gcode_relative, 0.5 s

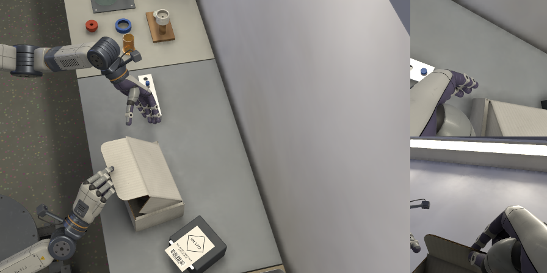R 518 -171 196, 78 62 -6, 7 1 100, 0, tips 15 41 124, 16 53 125, 7 45 63, -10 42 56, -22 41 51. L 639 -3 159, -4 -86 -51, -75 -32 58, 96, tips 15 12 123, 21 -106 124, 4 -106 125, -13 -107 122, -28 -104 103. Camera 488 -866 1503, 20 49 -85, 97 -25 8

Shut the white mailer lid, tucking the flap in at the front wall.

T2 G91 G1 X49.1 Y-89.1 Z-17.0 A-4.6 B4.2 C-10.2 S96.0
